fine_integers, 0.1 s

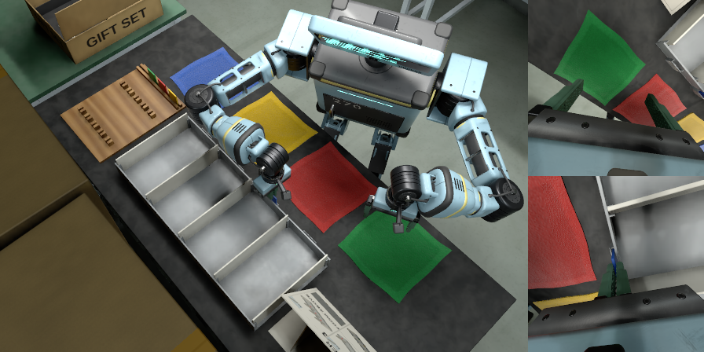R 446 -180 81, -1 0 -100, 89 -46 0, 4. L 469 171 207, 0 0 -100, 0 -100 0, 110. Base. Camera 1140 69 1479, -46 -18 -87, -36 93 0
44613,-17967,8121,-26855,-16273,78,400,46867,17059,20692,-31414,-28,-20,11000,0,0,0

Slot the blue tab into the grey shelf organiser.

44613,-17968,7621,-26850,-16270,67,12,46872,17061,20693,-31414,-29,-21,11000,-3,14,-1
